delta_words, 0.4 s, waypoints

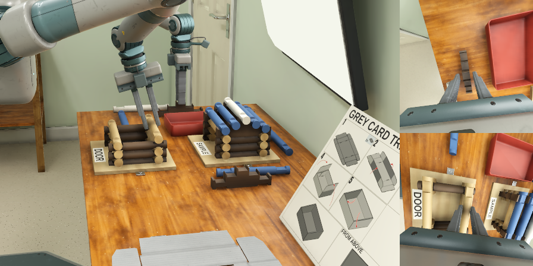R -129 527 1588, 24 97 5, 94 -25 22, 24. L -56 558 1954, 0 100 0, 19 0 -98, 40. Base. Camera 620, 1 33 94, 100 -2 0

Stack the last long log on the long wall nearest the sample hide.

R down 11 tipaway 0 close 24 L down 27 tipaway 0 B500500500
